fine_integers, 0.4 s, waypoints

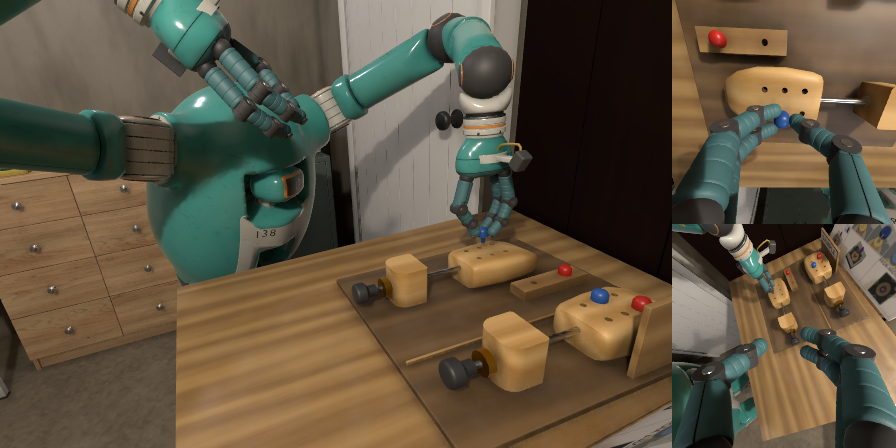R 449 -191 1130, 29 63 -72, 70 -65 -28, 36, tips 0 -27 146, 12 26 147, -12 26 146. L 556 97 913, 5 -2 -100, -47 -88 -1, 10, tips 0 14 146, 12 -11 147, -12 -14 147. Base. Camera 789 -464 1160, -66 65 -37, 72 69 -8
44903,-19139,112999,-23492,-8799,-7210,3558,0,-2698,14571,1151,2558,14680,-1152,2582,14627,55619,9661,91302,30448,-7591,817,955,0,1407,14552,1151,-1103,14659,-1152,-1412,14655,0,0,0

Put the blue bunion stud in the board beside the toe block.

44918,-19142,112982,-23497,-8801,-7207,3526,0,-2694,14577,1152,2546,14686,-1152,2541,14621,55172,9677,91188,30433,-7581,784,0,0,834,14353,1151,-753,14548,-1152,-854,14478,-7,-1,0
